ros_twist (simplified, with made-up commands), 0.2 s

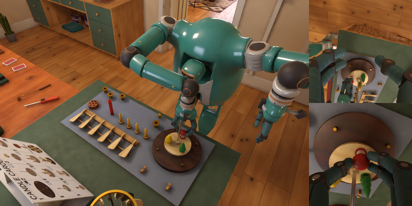R 394 94 108, 11 5 -99, -35 94 1, 22, tips 0 -21 146, 12 19 146, -12 19 147. L 392 365 306, 0 0 -100, 99 17 0, 50, tips 0 34 145, 12 -33 147, -12 -33 147. Base. Camera 946 321 850, -59 -41 -69, -58 81 0

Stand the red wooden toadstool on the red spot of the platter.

right_twist: {linear: {x: 0.000, y: 0.000, z: -0.014}, angular: {x: 0.00, y: 0.00, z: 0.00}}
right_gripper: {position: 0.008}
right_thumb: {thumb_x: 0.000, thumb_y: 0.000, thumb_z: 0.000}
right_index: {index_x: 0.000, index_y: 0.000, index_z: 0.000}
right_middle: {middle_x: 0.000, middle_y: 0.000, middle_z: 0.000}
left_twist: {linear: {x: 0.000, y: 0.000, z: 0.000}, angular: {x: 0.00, y: 0.00, z: 0.00}}
left_gripper: {position: 0.050}
left_thumb: {thumb_x: 0.000, thumb_y: 0.000, thumb_z: 0.000}
left_index: {index_x: 0.000, index_y: 0.000, index_z: 0.000}
left_middle: {middle_x: 0.000, middle_y: 0.000, middle_z: 0.000}
cmd_vel: {linear: {x: 0.000, y: 0.000}, angular: {z: 0.00}}
